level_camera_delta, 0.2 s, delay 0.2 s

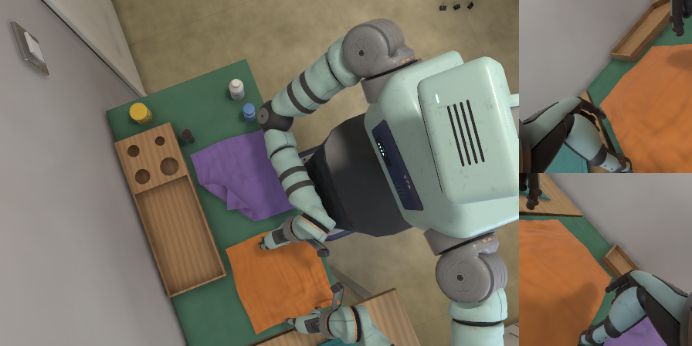R 39 1108 -59, 0 100 0, -94 0 -34, 48, tips 13 -2 105, 12 80 106, 5 37 63. L 112 1108 -258, 0 100 0, 94 0 34, 48, tips 13 2 104, 13 -80 105, 5 -36 62. Base. Camera 1165, 0 99 11, 100 0 0

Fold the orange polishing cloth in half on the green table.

R478537499500500500501t500500500i500499500m500500500 L480537493500500500499t500499500i500501500m500500500 B500500500
